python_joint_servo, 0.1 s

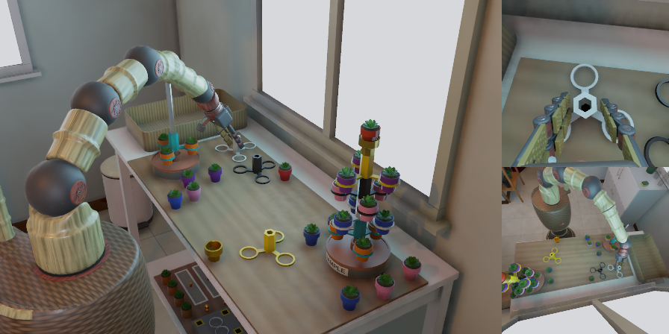R joints -18 57 17 52 -30 31 53, 905 216 56, 48 -11 -87, -21 -98 0, 47. Torso joints 237. Base. Camera -475 -963 992, 68 54 -50, 62 -79 -2
arm.servo_j([-0.320, 0.996, 0.291, 0.911, -0.517, 0.543, 0.930])
arm.gripper.move(0.047)
torso.move(0.237)
base.move(0.000, 0.000, 0.000)

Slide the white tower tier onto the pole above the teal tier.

arm.servo_j([-0.321, 1.002, 0.287, 0.905, -0.514, 0.548, 0.926])
arm.gripper.move(0.025)
